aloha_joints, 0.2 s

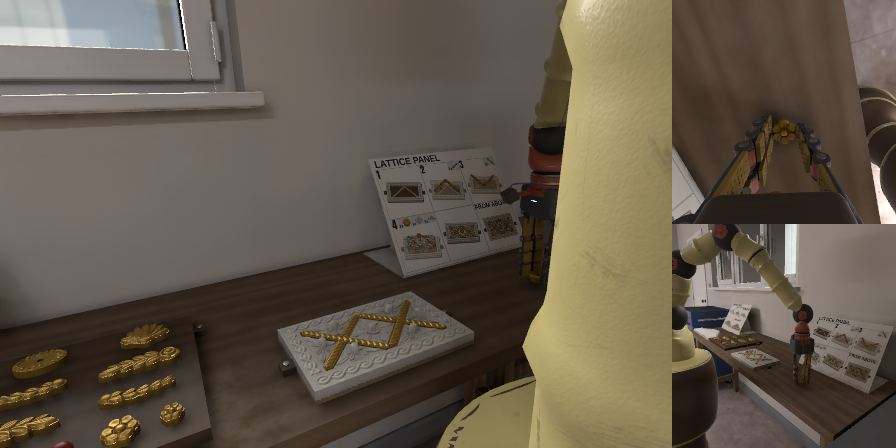R joints 41 18 33 88 0 40 59, 469 -373 840, 1 0 -100, -99 17 -1, 32. Torso joints 160. Base. Camera -51 256 1160, 91 -32 -27, -35 -94 -5
[0.709, 0.318, 0.584, 1.538, 0.007, 0.691, 1.029, 0.24, 0.160, 0.000, 0.000, 0.000]

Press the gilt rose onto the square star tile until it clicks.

[0.678, 0.246, 0.576, 1.590, 0.006, 0.723, 1.046, 0.15, 0.160, 0.000, 0.000, 0.000]
